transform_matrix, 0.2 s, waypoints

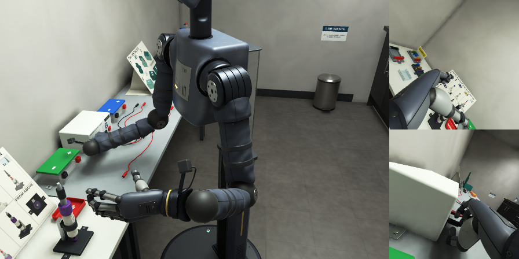R 384 -466 27, -4 -53 -84, -55 -69 47, 13, tips 17 27 106, 17 67 108, 6 43 71, -10 41 61, -22 40 55. L 436 326 397, 30 -95 -6, -95 -30 -2, 96, tips 15 12 123, 21 -106 124, 4 -106 125, -13 -107 122, -28 -104 102. Base. Camera 501 952 885, -35 -79 -50, -91 41 -2
right matrix: 0.833 -0.551 -0.043 0.384 -0.486 -0.692 -0.534 -0.466 0.264 0.466 -0.844 0.027; gripper: 0.013; thumb: 0.017 0.027 0.106; index: 0.017 0.067 0.108; middle: 0.006 0.043 0.071; ring: -0.010 0.041 0.061; little: -0.022 0.040 0.055
left matrix: 0.002 -0.953 0.304 0.436 -0.060 -0.304 -0.951 0.326 0.998 -0.016 -0.058 0.397; gripper: 0.096; thumb: 0.015 0.012 0.123; index: 0.021 -0.106 0.124; middle: 0.004 -0.106 0.125; ring: -0.013 -0.107 0.122; little: -0.028 -0.104 0.102
base: 0.000 0.000 0.000

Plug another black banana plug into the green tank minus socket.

right matrix: 0.833 -0.551 -0.043 0.384 -0.486 -0.692 -0.534 -0.466 0.265 0.466 -0.844 0.027; index: 0.017 0.066 0.108; middle: 0.006 0.043 0.074; ring: -0.010 0.041 0.063; little: -0.022 0.040 0.056
